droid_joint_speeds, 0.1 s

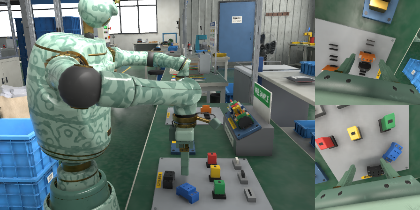R joints 108 67 -107 111 -120 94 20, 467 -340 54, 0 0 -100, -6 -100 0, 72. L joints 93 54 -87 114 118 -108 3, 472 248 67, 0 1 -100, -100 1 0, 70. Torso joints 244. Base. Camera 445 -1066 427, -7 96 -26, 100 7 -3

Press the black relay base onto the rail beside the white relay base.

[-0.05, 0.50, -0.05, 0.50, -0.21, 0.00, 0.21, 0.34, 0.01, -0.01, 0.00, -0.02, 0.02, -0.01, 0.00, 0.37, -0.006, 0.000, 0.000, 0.00]
